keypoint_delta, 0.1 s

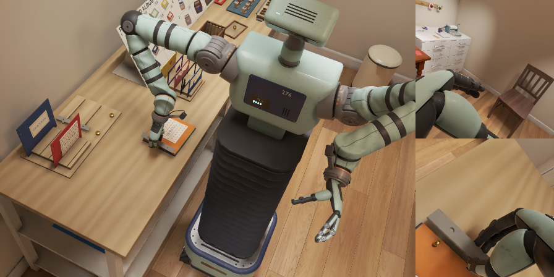R -53 1272 1025, 8 97 24, -47 25 -85, 15, tips 13 25 105, 20 53 106, 6 53 105. L 329 824 466, -81 44 -38, -46 -9 88, 81, tips 13 10 103, 18 -89 104, 3 -89 105. Base. Camera 1322, 9 76 64, 99 -11 0

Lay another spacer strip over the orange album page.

R511503514484505484499497509t501510497i499494499m500495498 L500500501 B500500500
